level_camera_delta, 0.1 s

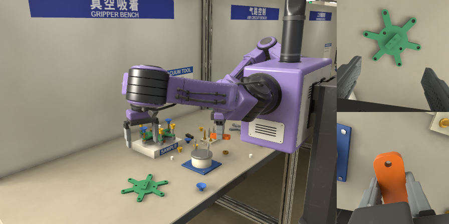R 237 491 1232, 1 100 0, 32 -1 95, 39. L -107 388 936, 0 100 0, -91 0 -42, 94. Base. Camera 585, -1 29 96, 100 3 0

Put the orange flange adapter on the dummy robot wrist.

R460466451499521501490 L501500500 B500500500
